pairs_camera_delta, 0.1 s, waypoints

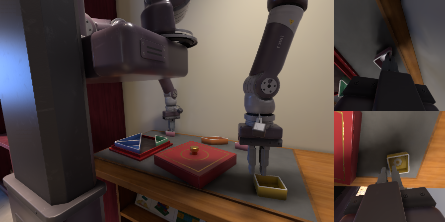R 246 158 444, 4 99 14, 95 0 -32, 16. L 30 119 986, 4 99 15, 93 -9 37, 3. Base. Camera 300, -4 -99 -15

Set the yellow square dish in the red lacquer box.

L: position x=-1 y=-15 z=-3 rotation rx=-0.1 ry=+0.1 rz=+0.0 grip=-3 | base forward=+0 left=+0 turn_left=+0.0
